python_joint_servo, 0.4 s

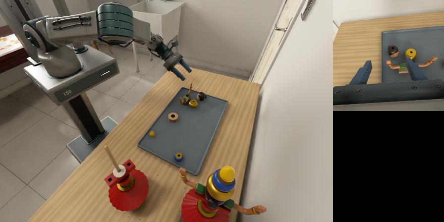R joints -11 76 62 114 43 -86 126, 477 415 130, 79 16 -59, 19 -98 0, 74. Torso joints 573. Base. Camera 870 -194 596, -46 52 -72, 76 64 -2
arm.servo_j([-0.184, 1.323, 1.087, 1.991, 0.749, -1.493, 2.192])
arm.gripper.move(0.074)
torso.move(0.573)
base.move(0.000, 0.000, 0.000)

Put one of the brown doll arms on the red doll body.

arm.servo_j([-0.188, 1.357, 1.051, 1.938, 0.710, -1.455, 2.186])
arm.gripper.move(0.034)
